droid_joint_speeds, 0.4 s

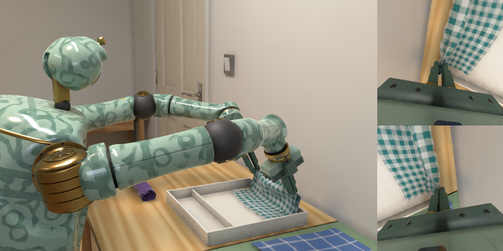R joints 119 10 -112 55 -105 69 -63, 762 -91 91, 44 6 -89, 90 0 45, 2. L joints 117 14 -107 57 -110 72 -65, 763 114 92, 44 -7 -89, -90 -1 -44, 9. Torso joints 168. Base. Camera 61 -985 521, 38 90 -21, 92 -39 -1

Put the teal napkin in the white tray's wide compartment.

[-0.03, 0.04, -0.02, 0.11, -0.05, -0.06, 0.12, 0.97, -0.03, 0.04, -0.02, 0.10, -0.04, -0.05, 0.10, 0.93, 0.000, 0.000, 0.000, 0.000]
